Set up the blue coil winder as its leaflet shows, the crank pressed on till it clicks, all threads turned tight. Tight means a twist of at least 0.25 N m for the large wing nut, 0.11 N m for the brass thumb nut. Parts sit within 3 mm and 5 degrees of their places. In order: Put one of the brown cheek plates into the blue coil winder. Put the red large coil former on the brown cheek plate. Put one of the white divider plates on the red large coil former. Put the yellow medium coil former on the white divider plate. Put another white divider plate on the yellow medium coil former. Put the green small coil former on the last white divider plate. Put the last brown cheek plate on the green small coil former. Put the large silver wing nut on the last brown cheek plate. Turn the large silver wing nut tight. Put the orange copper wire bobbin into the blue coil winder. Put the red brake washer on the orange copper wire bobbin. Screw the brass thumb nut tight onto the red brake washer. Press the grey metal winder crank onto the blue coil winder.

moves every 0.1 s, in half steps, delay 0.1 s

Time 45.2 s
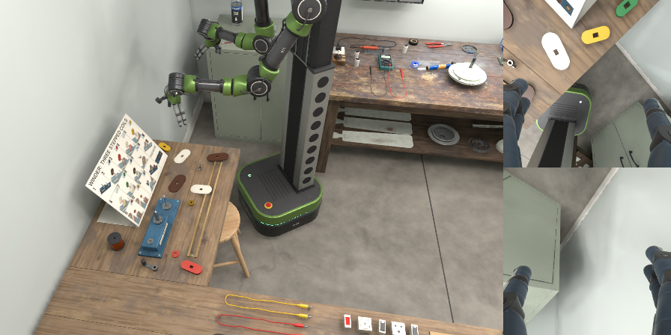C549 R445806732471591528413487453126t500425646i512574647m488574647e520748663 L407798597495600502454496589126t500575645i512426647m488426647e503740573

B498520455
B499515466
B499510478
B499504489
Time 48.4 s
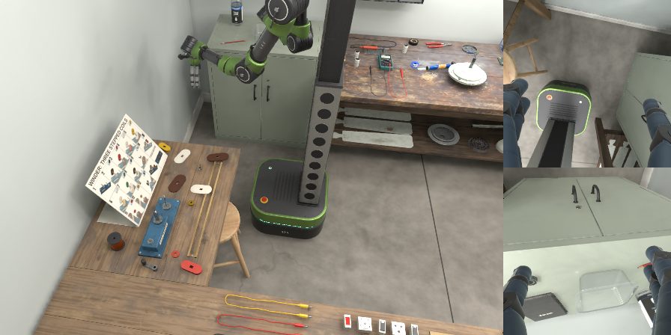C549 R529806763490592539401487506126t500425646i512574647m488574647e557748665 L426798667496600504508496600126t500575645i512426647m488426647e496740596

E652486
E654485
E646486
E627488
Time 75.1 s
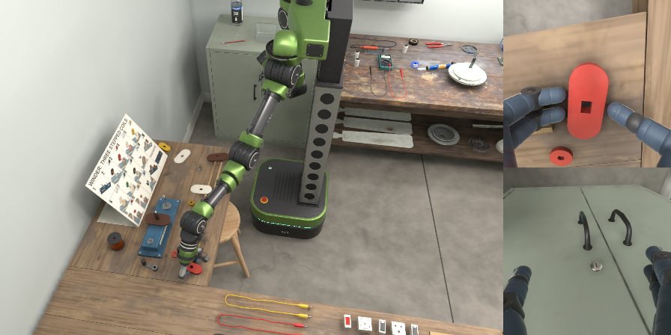C549 R529875762490591539401487506126t500425646i512574647m488574647e557817665 L436849419500600500460500408044t500530630i512470632m488470632e489781508

hold
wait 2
Lm500498500
Lt500496500i500504500m500503501
Lt500494500
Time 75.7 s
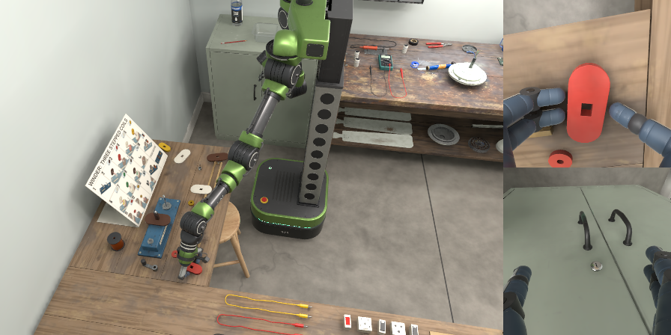C549 R529875762490591539401487506126t500425646i512574647m488574647e557817665 L436850419500600500460500408044t500531629i512470631m488470630e489781508

Lt500497499i500502499m500502500
Lt500493497i500505498m500506498
Lt500490495i500509497m500509497
Lt500490496
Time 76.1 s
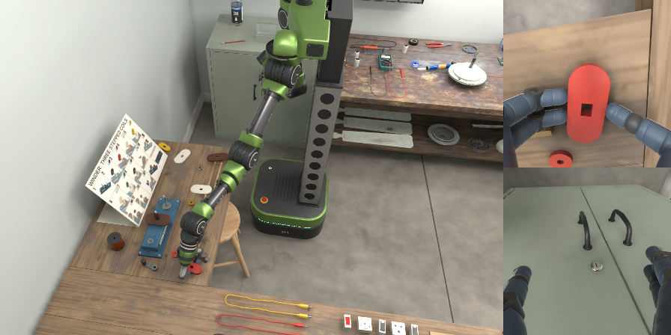C549 R529875762490591539401487506126t500425646i512574647m488574647e557817665 L436850419500600500460500408034t500525628i512474630m488474629e489781508

Lm500508498
Lt500491497
Li500508498
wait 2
L504496501
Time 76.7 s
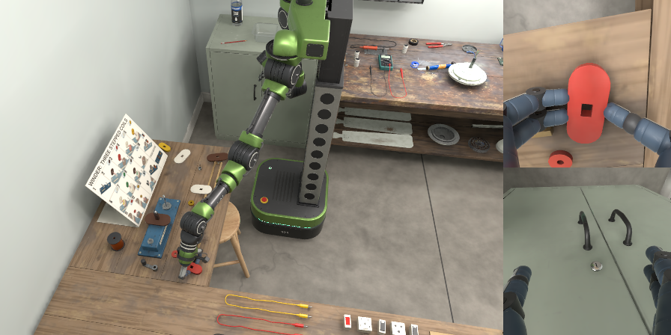C549 R529875762490591539401487506126t500425646i512574647m488574647e557817665 L436850419500600500460500408033t500525628i512475630m488475630e489781508

L504494501
L502492501
L502486501
L501476502
L501466504498500501500
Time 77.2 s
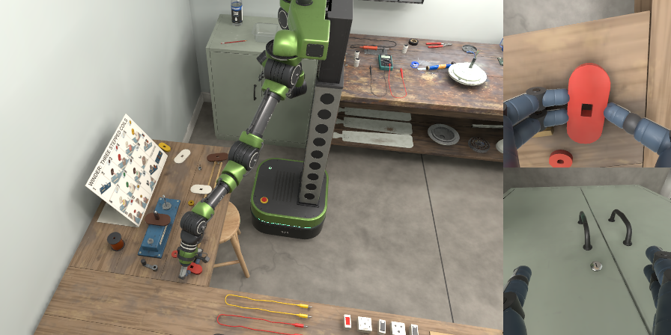C549 R529875762490591539401487506126t500425646i512574647m488574647e557817665 L437849419500600499460499408033t500525628i512475630m488475630e489781508

L495450509493498504500
L488436520487496509500
L481422532477494514500
L473414544471492521500
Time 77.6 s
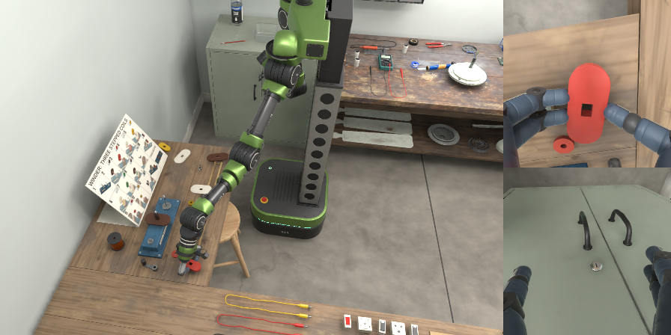C549 R529875762490591539401487506126t500425646i512574647m488574647e557817665 L435841420497600495462494408033t500525628i512475630m488475630e491788513

L466408553468492526500
L465404559467490528500
L456402567476490526500
L448404573488488521500
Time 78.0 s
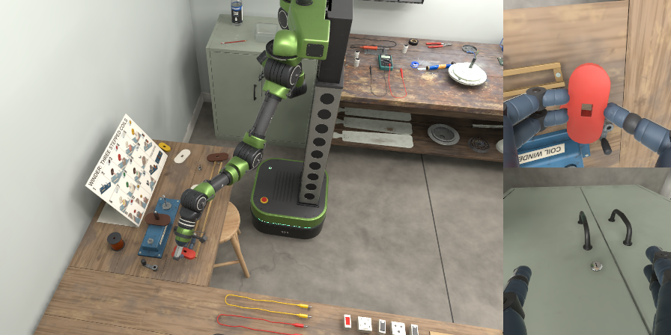C549 R529875762490591539401487506126t500425646i512574647m488574647e557817665 L430827428485596478468474409033t500525628i512475630m488475630e494798525

L437416584498488516500
L428434592506488510500
L422456600513488504500
L419474602519488497500
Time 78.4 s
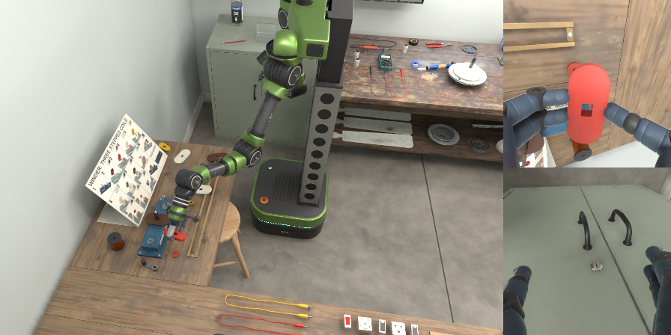C549 R529875762490591539401487506126t500425646i512574647m488574647e557817665 L418814442478594475477471407033t500525628i512475630m488475630e490799530

L420486598526490489500
L424494593533490480500
L430498584534490474500
L439500576533490472500
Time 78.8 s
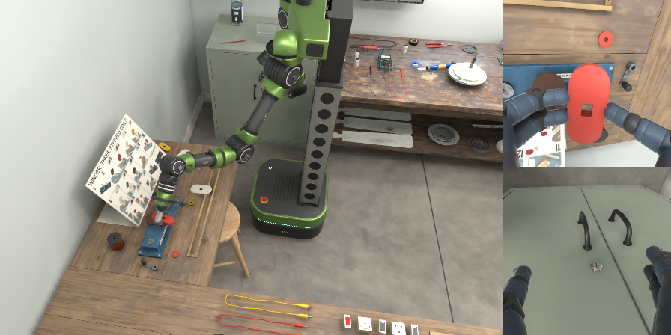C549 R529875762490591539401487506126t500425646i512574647m488574647e557817665 L407813456485598487481484403033t500525628i512475630m488475630e479793531

L451508563526492476500
L464514548518494480500
L479514531512498489500
hold
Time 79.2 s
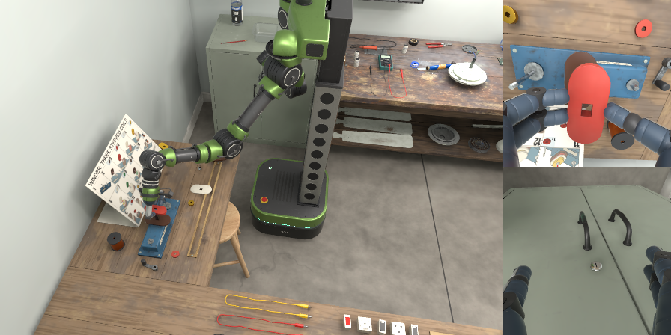C549 R529875762490591539401487506126t500425646i512574647m488574647e557817665 L399816466499600501484501401033t500525628i512475630m488475630e470785530

hold
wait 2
L502498501
L502502501
L502506501
